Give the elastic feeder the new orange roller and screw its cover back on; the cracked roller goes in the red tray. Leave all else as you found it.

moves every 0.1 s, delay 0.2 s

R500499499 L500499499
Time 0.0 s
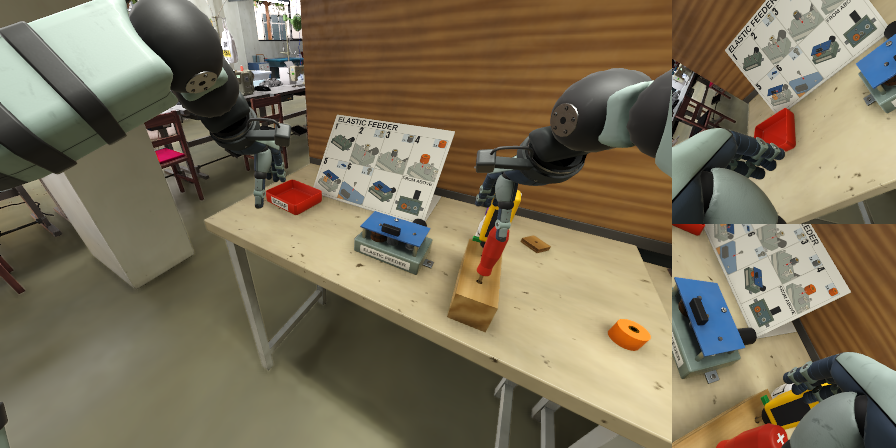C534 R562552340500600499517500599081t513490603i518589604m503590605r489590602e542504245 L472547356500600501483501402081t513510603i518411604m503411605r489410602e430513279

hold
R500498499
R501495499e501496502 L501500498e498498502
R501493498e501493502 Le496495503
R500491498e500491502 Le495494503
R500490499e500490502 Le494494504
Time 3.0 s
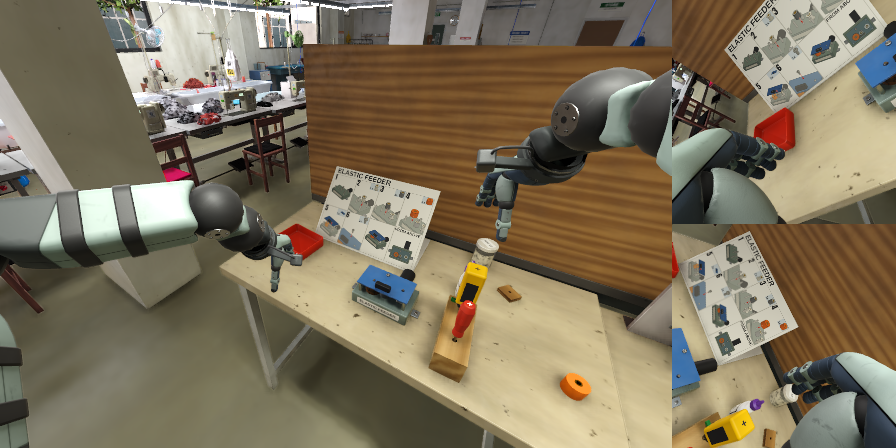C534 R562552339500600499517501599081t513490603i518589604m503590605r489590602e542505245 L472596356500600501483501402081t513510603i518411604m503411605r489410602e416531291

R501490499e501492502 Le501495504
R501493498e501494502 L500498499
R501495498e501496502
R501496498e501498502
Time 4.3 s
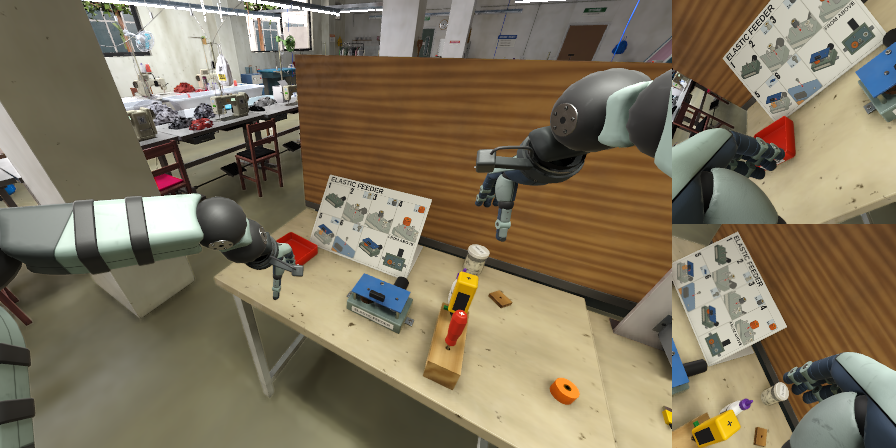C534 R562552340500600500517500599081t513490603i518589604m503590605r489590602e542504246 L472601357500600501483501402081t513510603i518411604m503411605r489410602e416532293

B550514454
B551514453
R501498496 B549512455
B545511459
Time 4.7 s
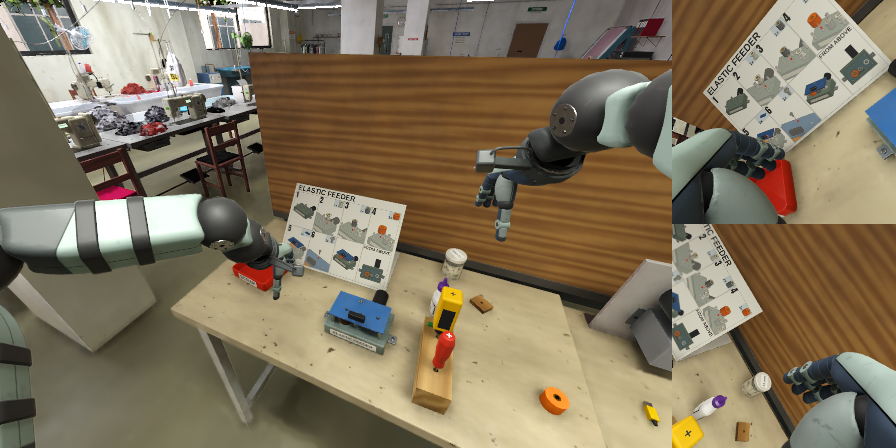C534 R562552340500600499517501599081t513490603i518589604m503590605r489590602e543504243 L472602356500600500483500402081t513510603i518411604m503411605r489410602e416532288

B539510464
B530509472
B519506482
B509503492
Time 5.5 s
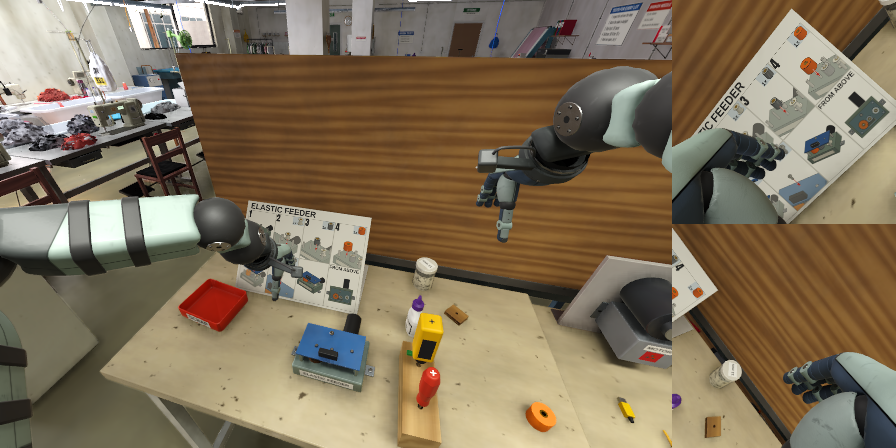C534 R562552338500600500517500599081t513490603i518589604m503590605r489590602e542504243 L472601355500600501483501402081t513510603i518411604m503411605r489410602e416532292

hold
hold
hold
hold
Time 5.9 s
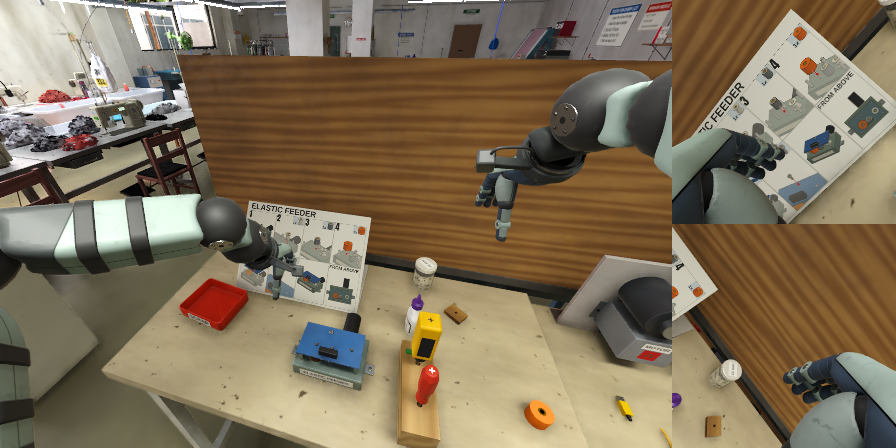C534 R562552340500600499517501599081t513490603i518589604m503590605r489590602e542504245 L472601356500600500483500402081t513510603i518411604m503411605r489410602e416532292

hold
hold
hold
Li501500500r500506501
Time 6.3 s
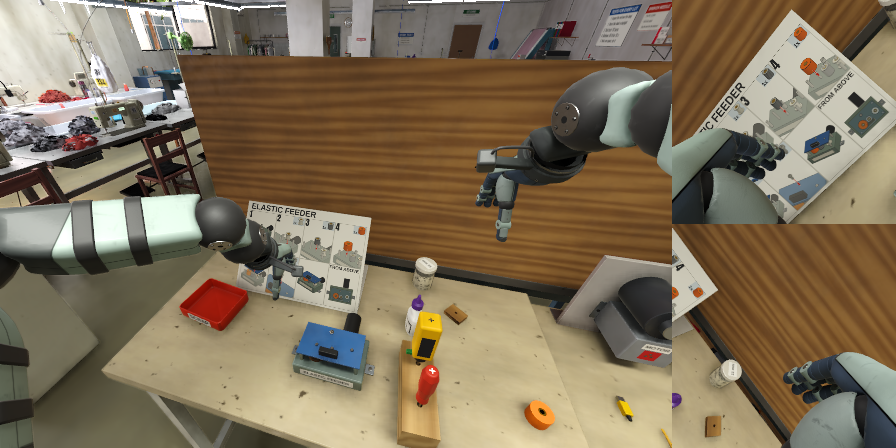C534 R562552339500600500517500599081t513490603i518589604m503590605r489590602e542504245 L472601356500600501483501402081t513510603i518411604m503411605r489410602e416532293

Lm501500500r500528499
Li502500500r501552479
Lm502500500r502548457
Lr500528459
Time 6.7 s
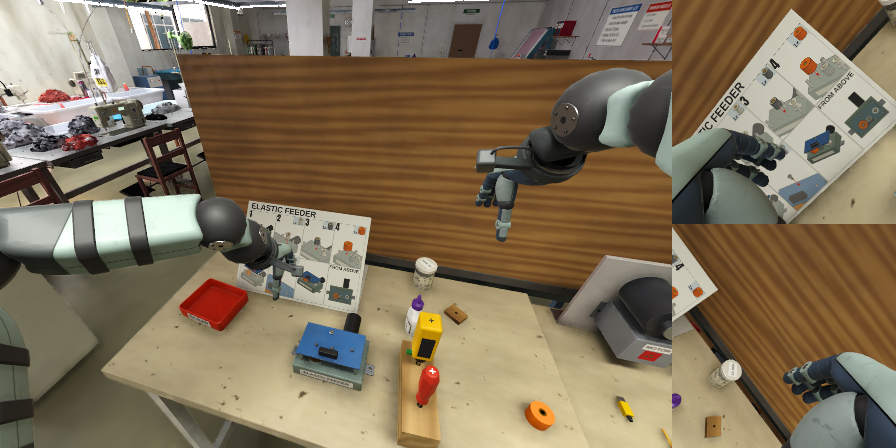C534 R562552339500600499517501599081t513490603i518589604m503590605r489590602e542504244 L472601356500600501483501402081t513510603i519411604m504411605r490428603e416532293

Lr500505475
Lr501501492
Lr501500495
R500502498500498500500t500503501i500497501m500497500r500497500 L501501497500502500500t500497501i500506501m500503500
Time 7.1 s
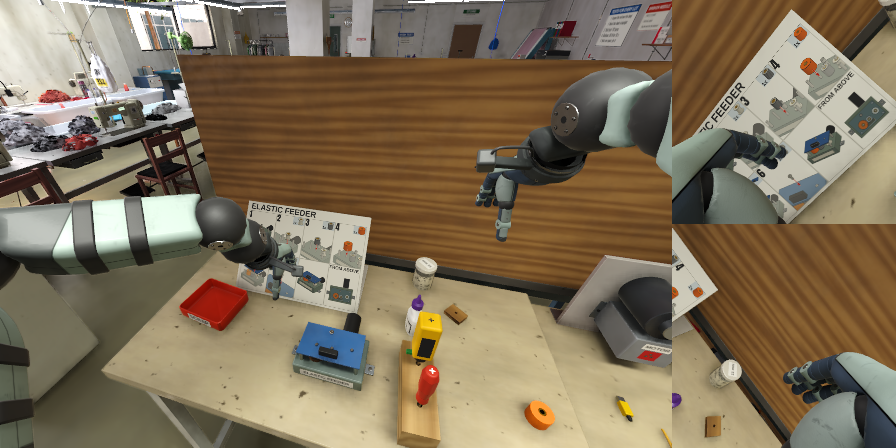C534 R562552339500600499517501599081t513490603i518589604m503590605r489590602e542504245 L472601356500600501483501402081t513511603i520411604m505411605r491466559e416532293

R498506497500494500500t500506501i500494501m500493500r500493500 L500506492501506499500t500494501i500509501m500507500
R496511496500489500500t500509501i500491501m500490500r500491500 L499512488502510499500t500491501i500511501m500510500
R495515495500485500500t500506500i500495500m500495500r500495500 L499516484503514498500t500489500i500511500m500511500
R494518495500483500500t500505500i500496500m500495500r500495500 L499519482503517498500t500489500i500511500m500511500
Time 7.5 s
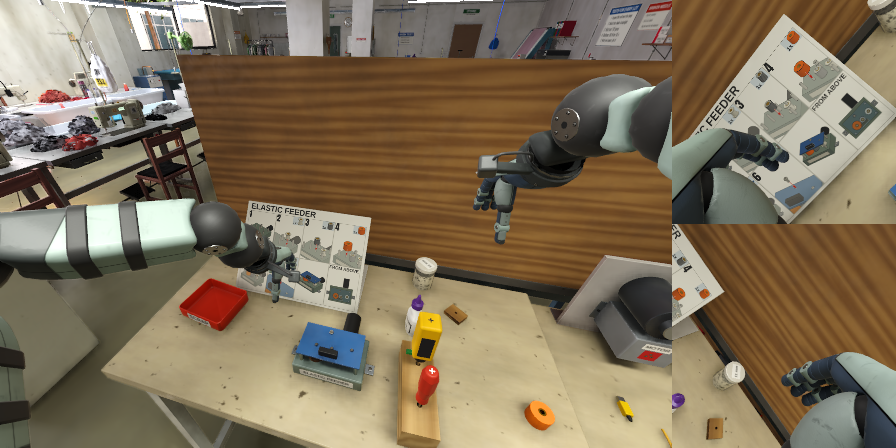C534 R561554339500600499511501599078t513494604i518584605m503585605r490585602e542504245 L472603354501600501477502403077t513506604i520418605m505415605r492466556e414533292

R494519495500482500500t500509501i500496501 L499520480503518498500t500489500i500511500m500511500
R494519495500481500500t500501500i500499500m500499500r500499500 L500520480503518498500t500489500i500511500m500511500
R494519495500481501500t500504500i500498500m500499500r500499500 L500520480503518498500t500488500i500505500m500511500
R494519495500481501500t500514500i500493500m500496500 L500519481503518497500t500490500i500505500m500505500
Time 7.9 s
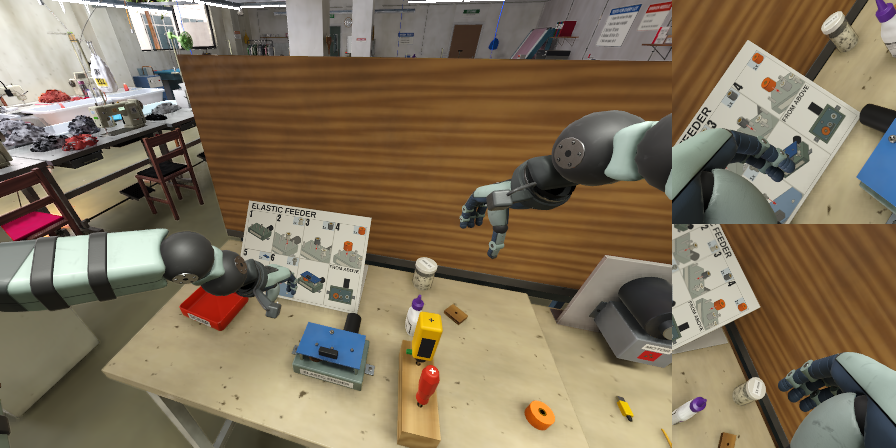C534 R559561338501600499486501599064t513502605i518578606m503579605r490579602e546504246 L472611347504600505454507411051t513493605i520432606m505429605r492466556e404540290

R494519495501481500500t500498500i500500499m500499500 L500520481504518497500t500497500i500504500m500505500
R494519494501482500500i500502500 L499520481504518498500t500497500i500503500m500503500
R494519494500482500500 L499519481503517498500t500493499i500505499m500505499r500500499
R494519495500482500500i500502500 L500517482503516498500t499500500i500501500m500501500r500499500
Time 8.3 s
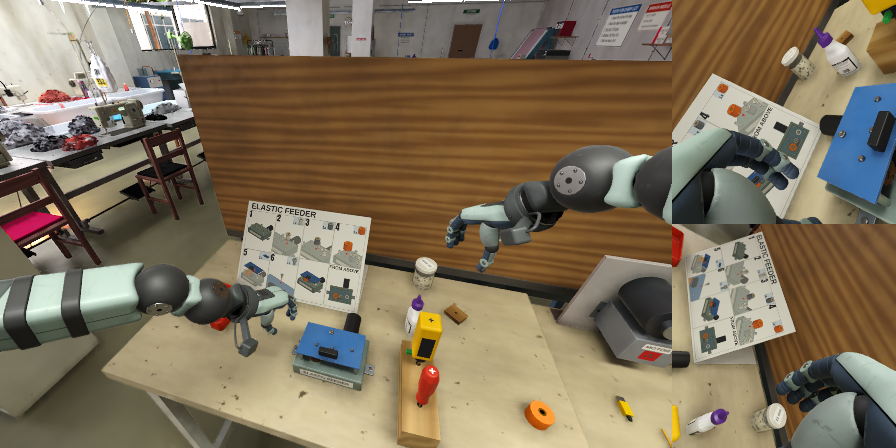C534 R556570336500600500459500591056t513507605i518575605m503577605r490579602e551505249 L472620340510599509433513427034t513484605i520439606m505437605r492466556e394550285

R495519495500481500500 L500514486502513498500t499500500r500499500
R495519495500481500500 L500508491502508499500t500502500i500498500r500500501
R495519495500482500500e508510519 L501503495
R494519495500482501500 L501500498500501500500
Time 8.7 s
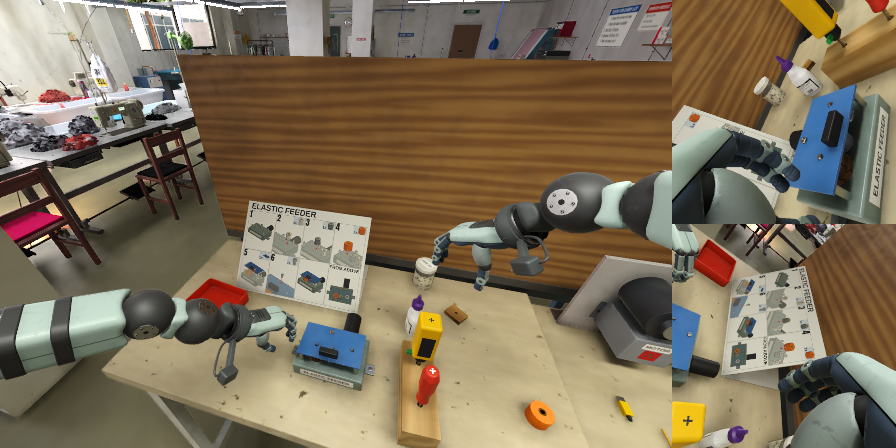C534 R553578334500600500436500577065t513501605i518578605m503578605r490579602e556507254 L472627334514599510420517443030t512482604i520440605m505439605r492466555e389558281

R494519495500482500500
R494519495500482500500
R493519494500481500500
R494518494500481500500
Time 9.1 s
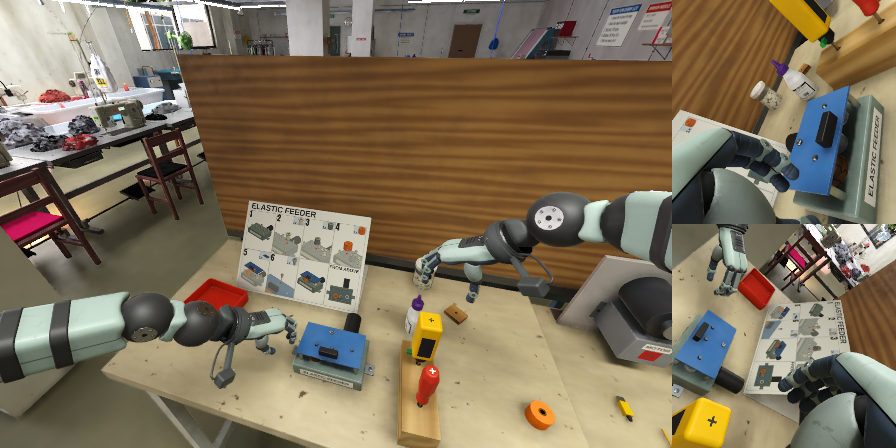C534 R550586333500600500418500557065t513500605i518578605m503578605r490579602e559510261 L471627333514598510419518444030t513482604i520439605m505439605r492466556e388559281

R494518495500482500500
R495517496500484500500
R496514496500487500500
R498509496500491500500
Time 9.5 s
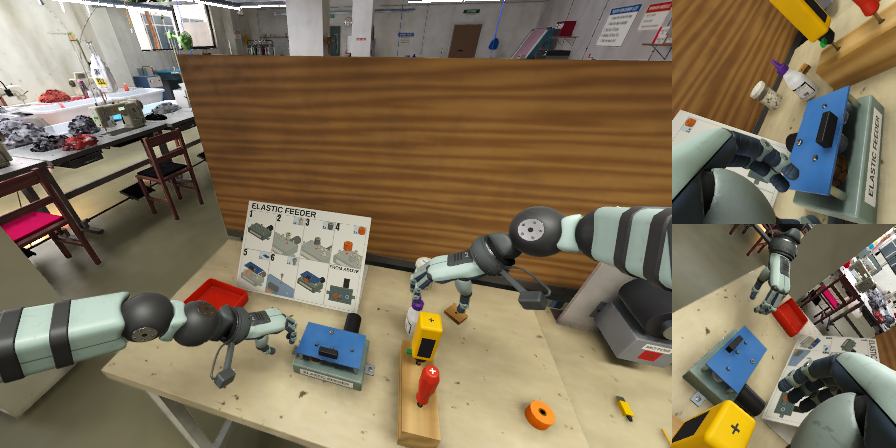C534 R547594331500600500406500533065t513500605i518578605m503578605r490579602e562515268 L471627333514598510419518444030t513482604i520439605m505439605r492466556e388559281

R499503497
hold
hold
hold
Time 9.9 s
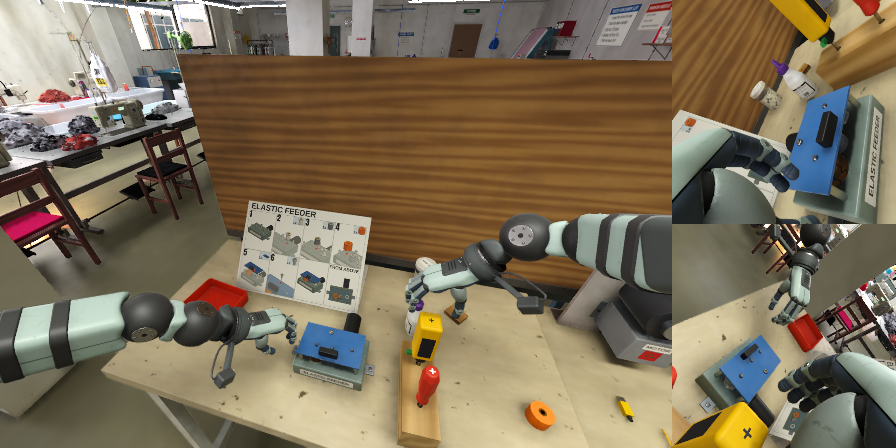C534 R546597330500600500403500522065t513500605i518578605m503578605r490579602e563518271 L471627333514598510419518444030t513482604i520439605m505439605r492466556e388559281

hold
L501500499
L501500498
R502499498
L501499498
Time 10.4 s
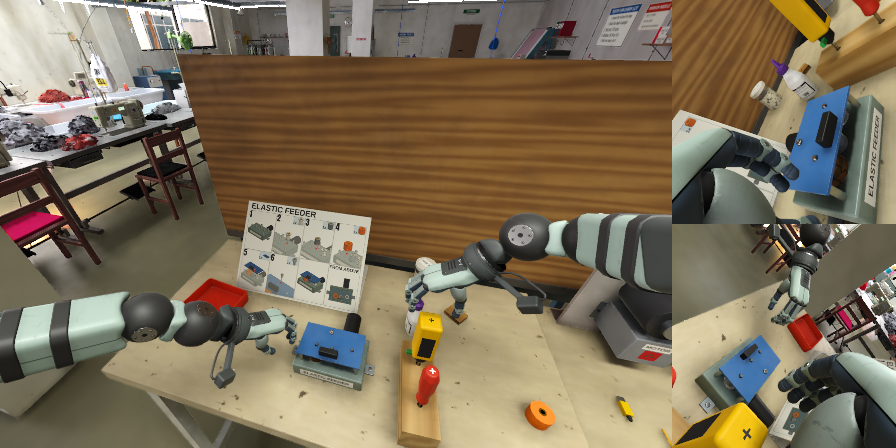C534 R546597330500600500403500523065t513500605i518578605m503578605r490579602e563518271 L472628333514598510419517444030t513482604i520439605m505439605r492466556e388559281

hold
hold
R500505497
R499512497500499500500
R499520497
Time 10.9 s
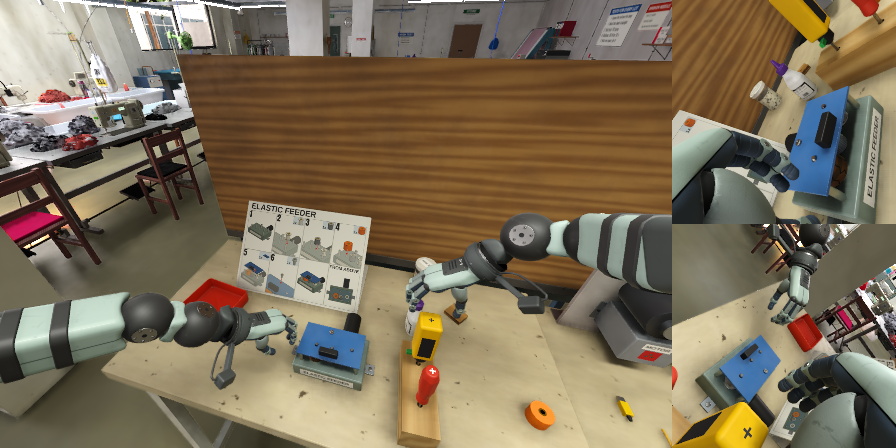C534 R546597330500600500403500523065t513500605i518578605m503578605r490579602e563518271 L472628333514598510419518444030t513482604i520439605m505439605r492466556e388559281

R500525497500499501500
R500527498
R500526498
R501521498
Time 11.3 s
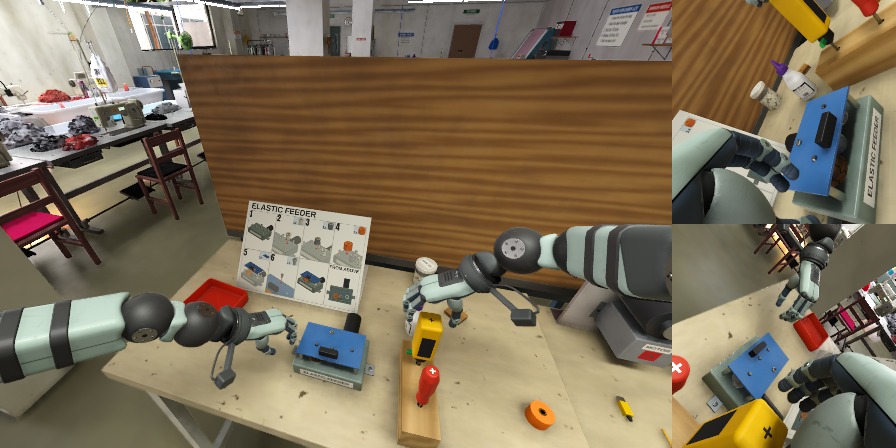C534 R546605330500600500402500522065t513500605i518578605m503578605r490579602e562521274 L472628333514598510419518444030t513482604i520439605m505439605r492466556e388559281

R501514498
R501506499
hold
hold
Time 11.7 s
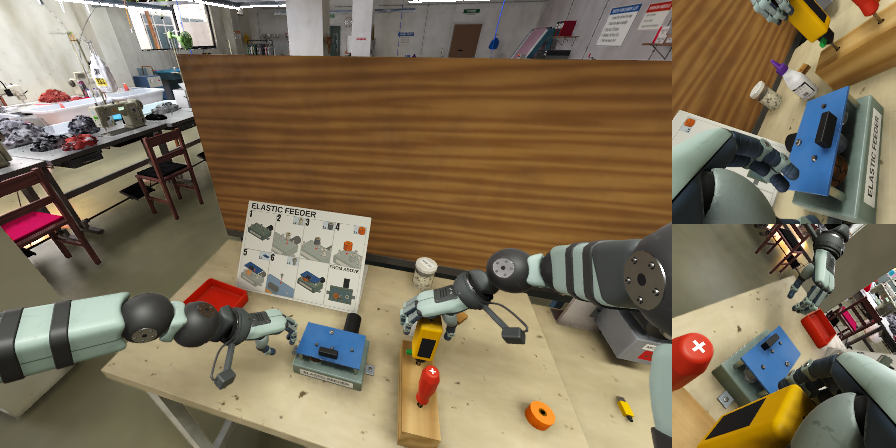C534 R545614329499600500402499521065t513500605i518578605m503578605r490579602e562525278 L472628333514598510419517444030t513482604i520439605m505439605r492466556e388559281

Ri500499500m500498500r500498500
Rt500503500i500495500m500495500r500495500
hold
Rt500503500i500495500m500495500r500495500
Rt500503500i500495500m500495500r500495500
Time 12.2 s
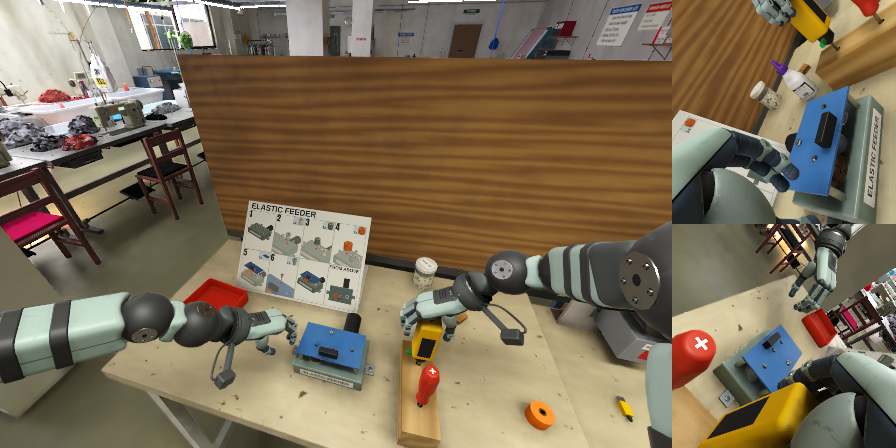C534 R545614330499600500402499521061t513502605i518576605m503575605r490576602e562525278 L472628333514598510419518444030t513482604i520439605m505439605r492466556e388559281

R500500498t500503500i500495500m500495500r500495500
Rt500503500i500495500m500495500r500495500
Rt500503500i500495500m500495500r500495500
Rt500503500i500495500m500495500r500495500
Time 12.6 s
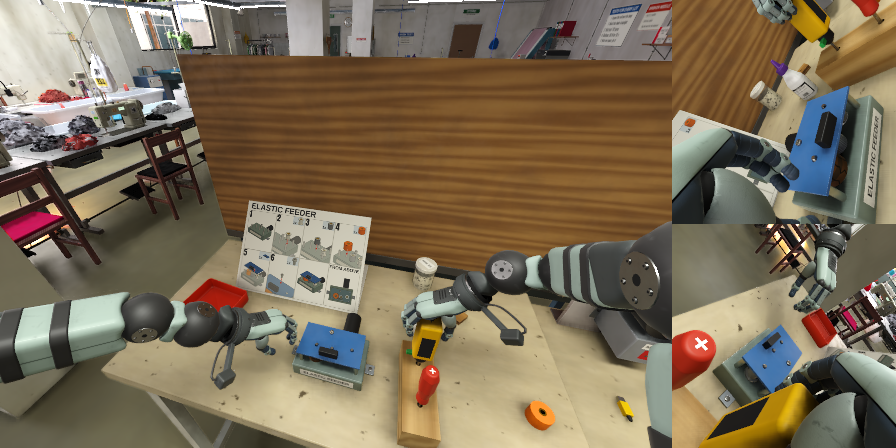C534 R545614329499600500402499521052t513505605i518570605m503569605r490570602e562525278 L472628333514598510419518444030t513482604i520439605m505439605r492466556e388559281

Rt500503500i500495500m500495500r500495500
Rt500504500i500495500m500495500r500495500
Rt500504500i500495500m500495500r500495500
Rt500504500i500495500m500495500r500495500
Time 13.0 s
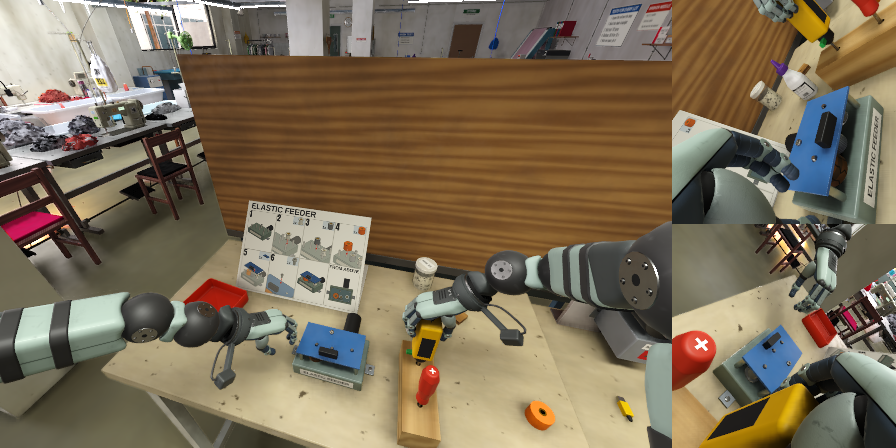C534 R545614329499600500402499521043t513508605i518564605m504563605r490564602e562525278 L472628333514598510419518444030t513482604i520439605m505439605r492466556e388559281

Rt500499500i500494500m500500499r500495500
Rt501516498i500492498m500496499r500498499
Rt502533492i500485495m500492497r500496499
Rt504546483i499479492m500488496r500494499
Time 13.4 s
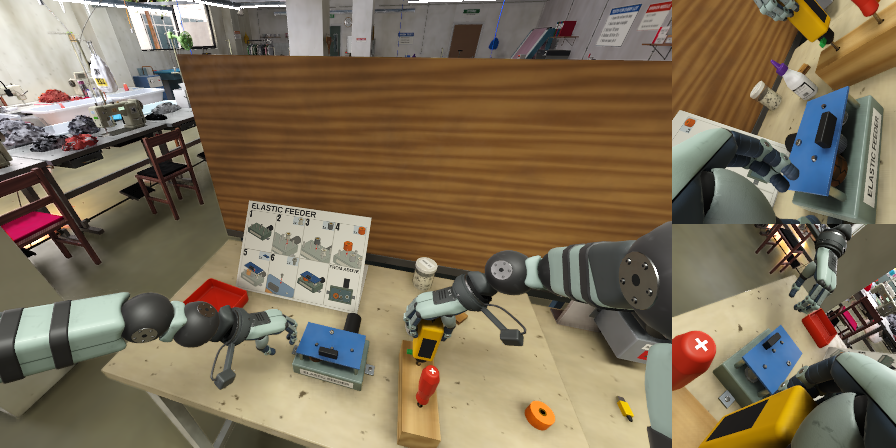C534 R545614329499600500402499521040t513507605i518559606m504560605r490559602e562525278 L472628333514598510419518444030t513482604i520439605m505439605r492466556e388559281

Rt504543484i499478492r500494499
Rt503544483i499474491m501485495
Ri500474490m501485495r501493498
hold
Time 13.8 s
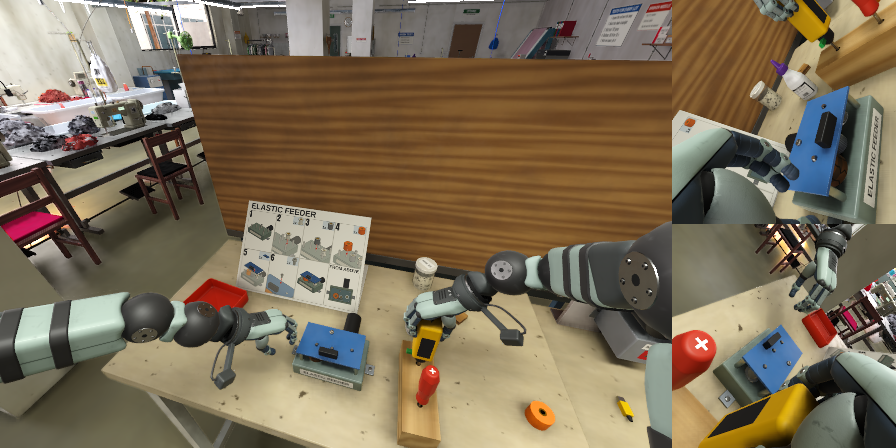C534 R545614329499600500402499521036t514512605i517560605m503560605r489559602e562525278 L472628333514598510419517444030t513482604i520439605m505439605r492466556e388559281

R501498499
R501492499
R501483499
R501470498
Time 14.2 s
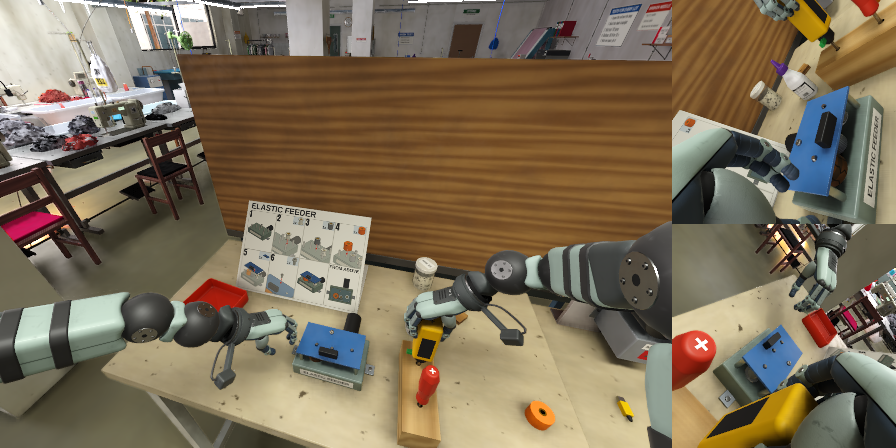C534 R545614329500600500402500521036t514511605i519559605m504559605r490559602e562525278 L472628333514598510419518444030t513482604i520439605m505439605r492466556e388559281

R500460498
R498455499
R495456500
R482463506
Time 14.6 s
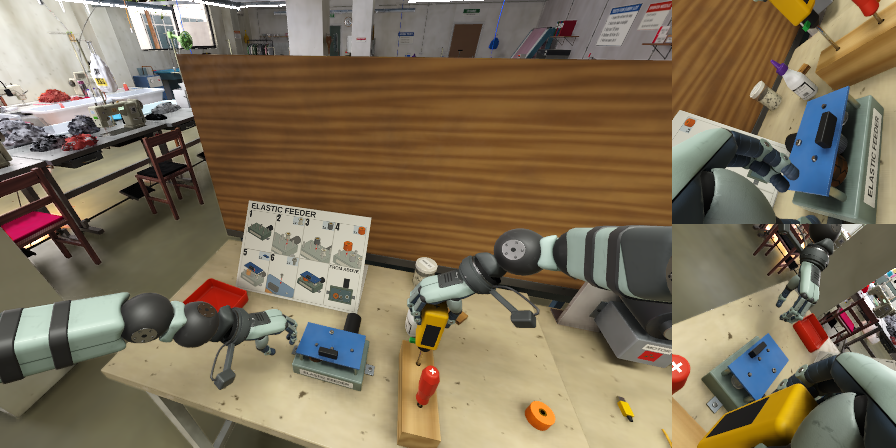C534 R545601330499600500402499521036t514511605i519559605m504559605r490559602e562520273 L472627333514598510419518444030t513482604i520439605m505439605r492466556e388559281

R467471513
R457479517
R453484518t501544482
R451488518500501500500
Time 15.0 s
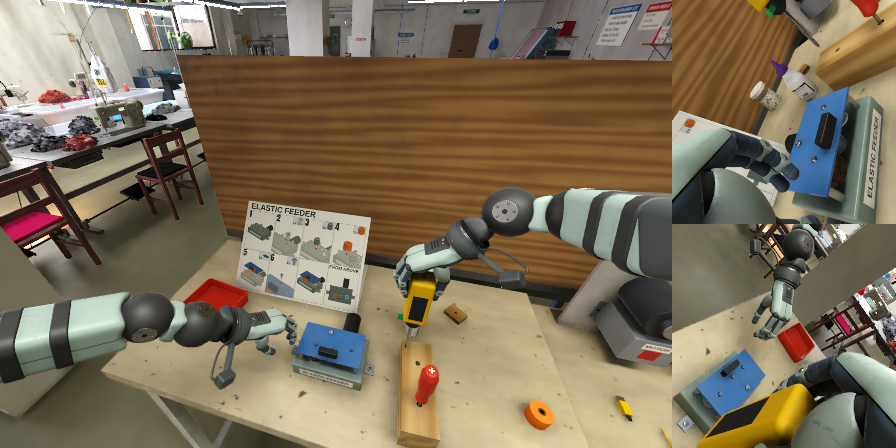C534 R535587334500600500402500521036t514511605i519559605m504559605r490559602e561517270 L472627333514598510419517444030t513482604i520439605m505439605r492466556e388559281

R451492517
R452497517
R453502518501500500500
R462510515
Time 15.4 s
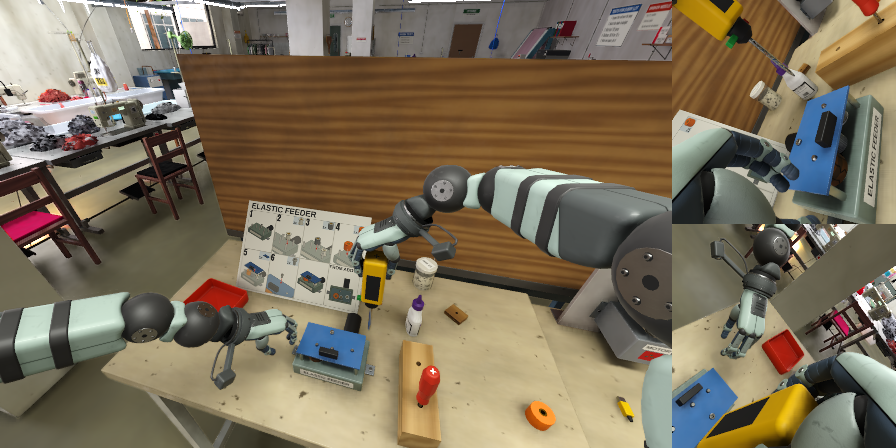C534 R515583342500600499402500522035t514511605i519559605m504559605r490559602e555521274 L472628333514598510419517444030t513482604i520439605m505439605r492466556e389559281

R471516510
R485517504
R495514500
R501508498
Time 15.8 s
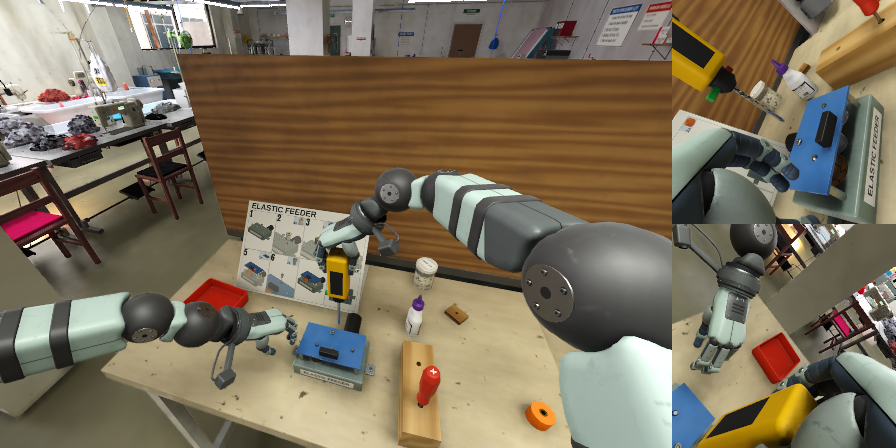C534 R499589348500600499402501522035t514511605i519559605m504559605r490559602e548529281 L472628333514598510419517444030t513482604i520439605m505439605r492466556e389559280

R502502498
hold
hold
R500499498
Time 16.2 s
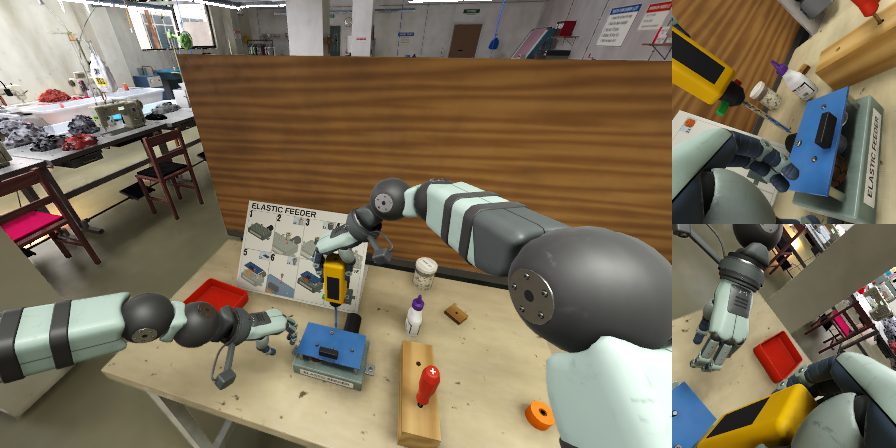C534 R499592348500600500402500522035t514511605i519559605m504559605r490559602e546531283 L472627333514598510419517444030t513482604i520439605m505439605r492466556e389559281

R496501497
R492503496 L501499498
R494505497
R498506497t500544482m500485494
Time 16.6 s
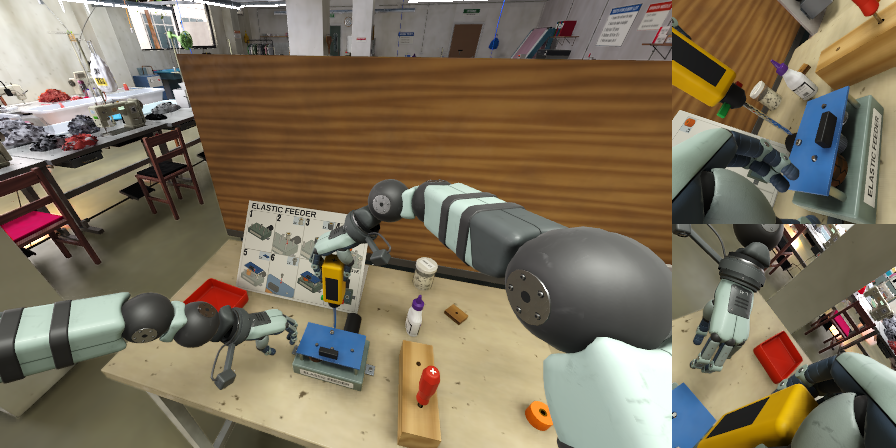C534 R498593348500600500402500522035t514511605i519559605m504559605r490559602e545531282 L472628333514598510419517444030t513482604i520439605m505439605r492466556e389559281

R501506498
R502505498
R502505498
R501506498
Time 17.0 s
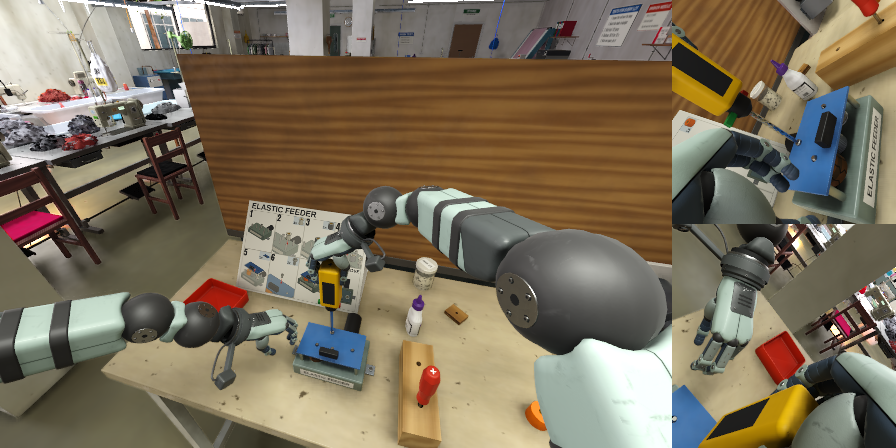C534 R496596348500600500402500522036t512511605i519559605m503559605r490559602e544532283 L472628333514598510419518444030t513482604i520439605m505439605r492466556e389559281

R501507498
R501507498
R501508499t504544483i498476491r501493498
hold
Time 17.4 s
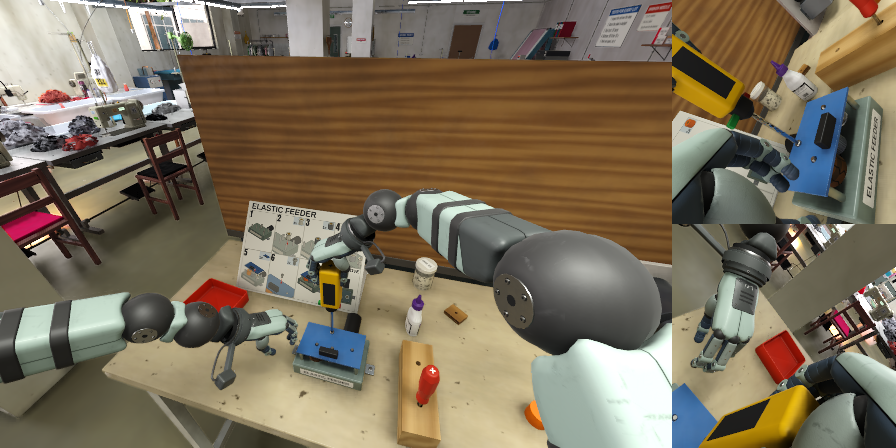C534 R496597349500600501402500522036t511510604i519558605m503559605r490559602e543532284 L472627333514598510419518444030t513482604i520439605m505439605r492466556e389559281

hold
hold
hold
hold
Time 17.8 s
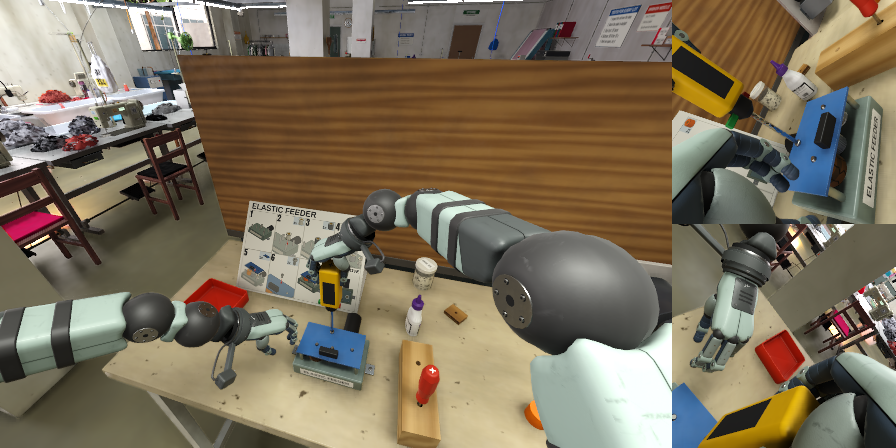C534 R496597349500600501402500522035t512510604i517558605m503559605r490559602e543533284 L472628333514598510419518444030t513482604i520439605m505439605r492466556e389559282

R501508498
hold
R502508498
hold
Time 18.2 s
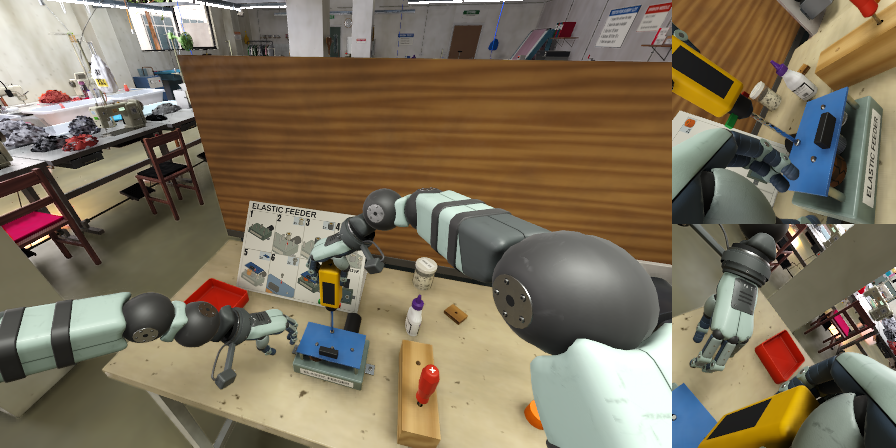C534 R496597349500600501402500522035t512510604i517558605m503559605r490559602e543533284 L472628333514598510419518444030t513482604i520439605m505439605r492466556e389559282

R502508498
R501508498r500495499
R501508498
hold
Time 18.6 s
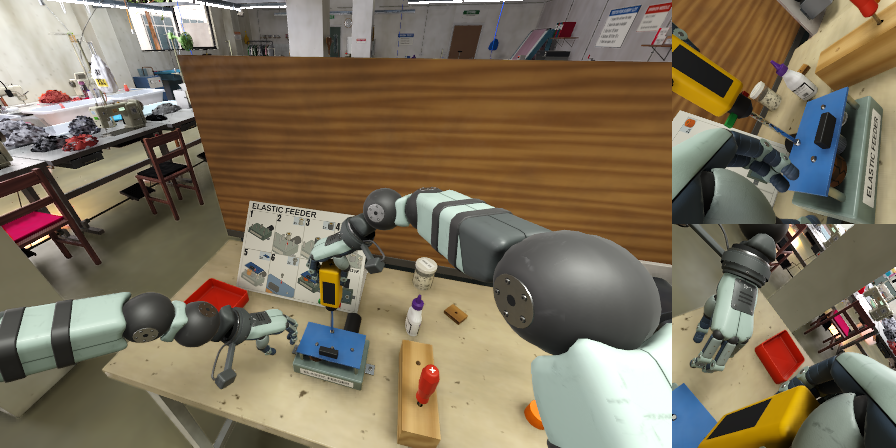C534 R496596349500600501402500522035t512510604i517558605m503559605r490559602e544532284 L472628333514598510419518444030t513482604i520439605m505439605r492466556e389559282

hold
R502508498
hold
R502508499
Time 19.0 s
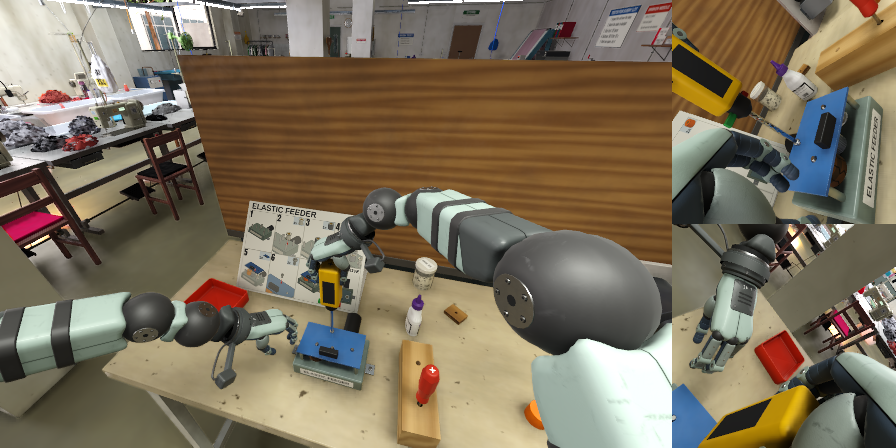C534 R496596349500600501402500522035t512510604i517558605m503559605r489559602e543532284 L472627333514598510419518444030t513482604i520439605m505439605r492466556e389559282

R501508499
R501508498
hold
hold
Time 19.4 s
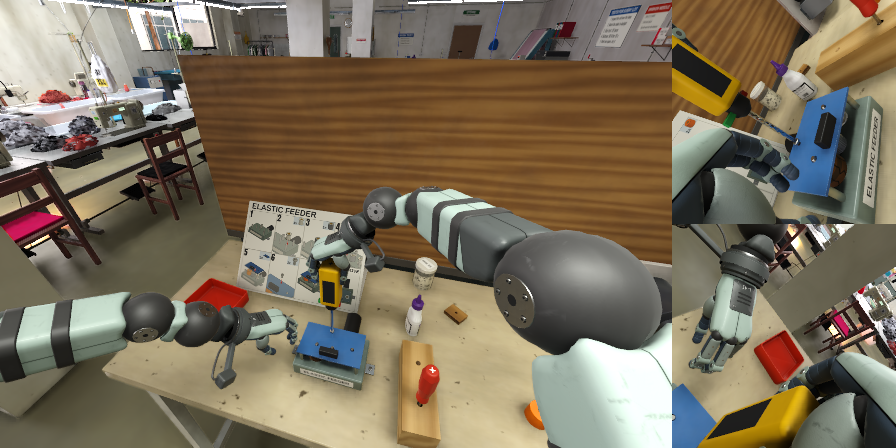C534 R496596349500600501402500522035t512510604i517558605m503559605r489559602e544532284 L472627333514598510419518444030t513482604i520439605m505439605r492466556e389559282

R502508498
hold
hold
hold
